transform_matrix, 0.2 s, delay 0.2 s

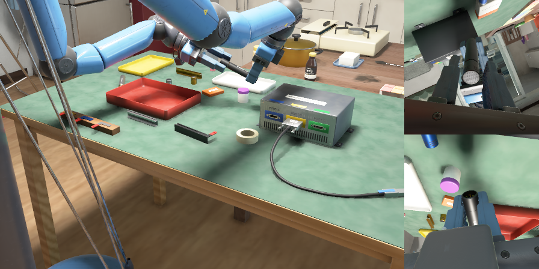R 635 35 105, -13 42 -90, -79 -59 -16, 19. L 578 102 141, 59 -69 -41, 77 34 54, 32. Base. Camera -174 -927 541, 49 75 -45, 84 -55 0
right matrix: 0.598 -0.790 -0.132 0.635 -0.687 -0.591 0.424 0.035 -0.413 -0.163 -0.896 0.105; gripper: 0.019
left matrix: 0.238 0.768 0.595 0.578 0.635 0.340 -0.693 0.102 -0.734 0.543 -0.407 0.141; gripper: 0.032
base: 0.000 0.000 0.000

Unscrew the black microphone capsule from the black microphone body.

right matrix: 0.598 -0.790 -0.133 0.635 -0.686 -0.591 0.425 0.035 -0.414 -0.163 -0.896 0.105; gripper: 0.000
left matrix: 0.745 0.293 0.600 0.578 0.667 -0.291 -0.686 0.102 -0.026 0.911 -0.412 0.141
